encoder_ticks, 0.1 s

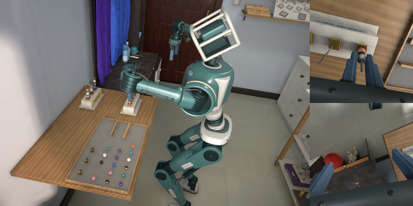R joints 123 72 -87 125 -60 112 -121, 302 -291 300, 0 0 -100, 0 100 0, 110. L joints 103 22 -108 95 102 -77 80, 458 62 110, -1 1 -100, -19 98 1, 15. Torso joints 329. Base. Camera -13 1121 883, 23 -79 -57, -94 -34 10
3447,2868,1063,3466,1365,3320,669,110,3225,2298,815,3123,3211,1176,2955,15,329,0,0,2048

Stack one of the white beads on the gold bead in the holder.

3447,2868,1063,3466,1365,3320,669,110,3220,2297,813,3124,3205,1181,2957,12,329,0,0,2048
